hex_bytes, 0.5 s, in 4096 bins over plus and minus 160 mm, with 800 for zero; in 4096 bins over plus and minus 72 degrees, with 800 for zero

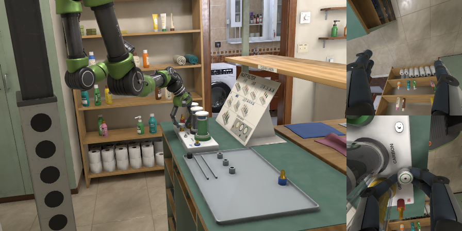R 21 418 1388, -6 100 0, -99 -6 -14, 24, tips 0 -20 145, 12 21 146, -12 20 146. L -299 295 1683, 10 98 17, -98 7 19, 126, tips 0 75 145, 12 -74 147, -12 -74 147. Base. Camera 1345, -1 26 97, 100 5 0

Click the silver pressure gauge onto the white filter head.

808808886800800800EEA8008008008008008008008008008058017FC800800800000800800800800800800800800800800800800
